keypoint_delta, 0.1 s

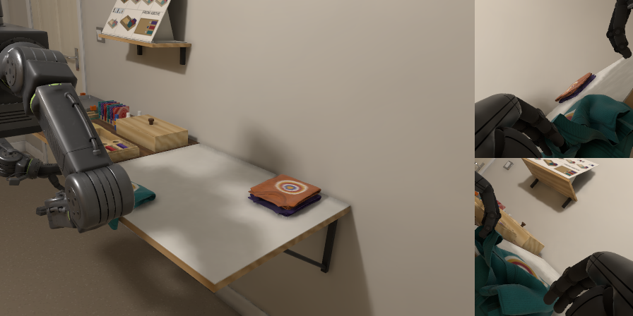R -353 543 979, 7 81 58, 18 -58 79, 27, tips 12 20 104, 18 59 106, 3 59 106, -11 60 102, -23 61 91. L -474 558 1116, 58 81 8, -78 59 -20, 26, tips 13 -20 105, 18 -59 105, 3 -59 106, -11 -59 102, -23 -61 92. Base. Camera 1385, 2 35 94, 100 -7 0

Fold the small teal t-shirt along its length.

R502493513495512478494507497t500496500i499504500m500505500r500504500l500505500 L500500500503497501496502499t500501500i500500500m500500500r500500500l500500500 B500500500
